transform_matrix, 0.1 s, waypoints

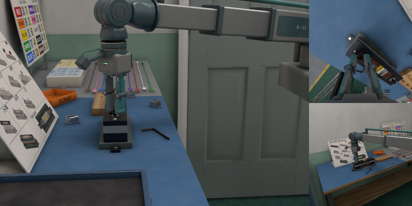R 758 378 949, 0 0 -100, 68 -73 0, 20. Base. Camera 743 1370 1217, -8 -96 -25, -100 8 0
matrix: 0.729 0.684 -0.001 0.758 0.684 -0.729 -0.003 0.378 -0.003 0.001 -1.000 0.949; gripper: 0.020
base: 0.000 0.000 0.000

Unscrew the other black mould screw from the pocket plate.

matrix: 0.726 0.688 0.000 0.758 0.688 -0.726 0.000 0.378 0.000 0.000 -1.000 0.948; gripper: 0.000
base: -0.001 0.000 0.000
